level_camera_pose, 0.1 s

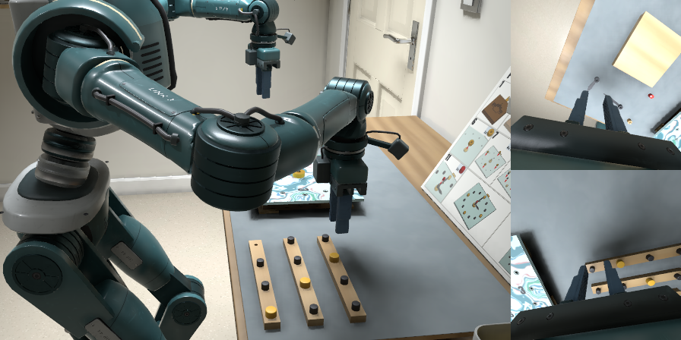R 139 430 750, 1 100 1, 12 1 -99, 29. L 21 377 1338, 0 100 0, 37 0 -93, 28. Base. Camera 498, 0 41 91, 100 0 0
R535608438501600501512501401029 L505594584500600500537500407028 B500500500

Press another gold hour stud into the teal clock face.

R533611428500600500511500401029 L505594585500600500537500407028
